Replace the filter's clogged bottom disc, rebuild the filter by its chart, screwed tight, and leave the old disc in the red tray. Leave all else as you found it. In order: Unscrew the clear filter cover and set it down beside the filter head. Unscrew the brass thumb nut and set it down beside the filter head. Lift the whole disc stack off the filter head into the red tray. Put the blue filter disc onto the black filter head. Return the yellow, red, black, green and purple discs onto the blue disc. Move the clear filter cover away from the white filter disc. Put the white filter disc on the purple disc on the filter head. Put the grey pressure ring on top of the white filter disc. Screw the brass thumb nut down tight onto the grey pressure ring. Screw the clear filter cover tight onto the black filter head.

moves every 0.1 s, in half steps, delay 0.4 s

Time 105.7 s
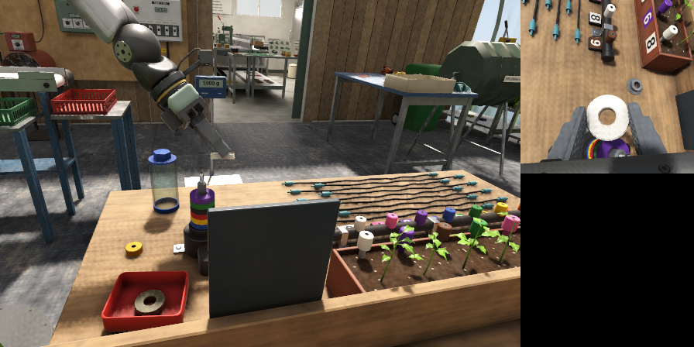C525 R484551381565575486516469406041e376450402

R491502489511512499500
hold
R501500498500500500500
hold
hold
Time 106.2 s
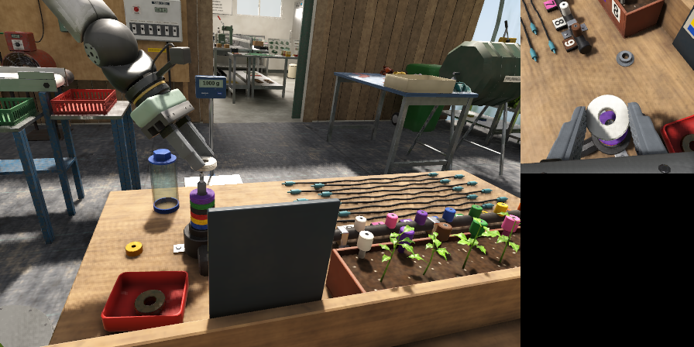C525 R478551373563577487482499402041e374448396

R501512498
R500526500
R500534500
R499532502
R500530500
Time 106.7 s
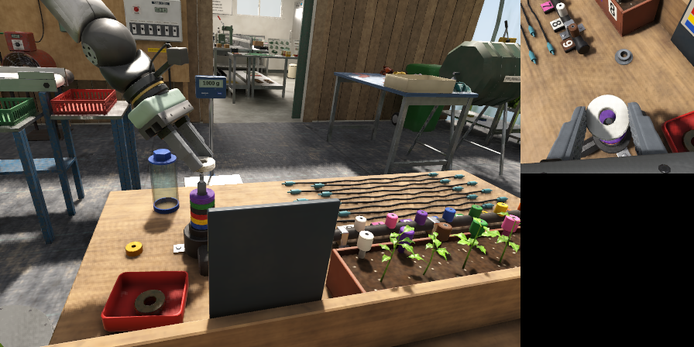C525 R478551373563577488481500402041e374448395

R500530500
R500528500
R500532500
R502518499
hold
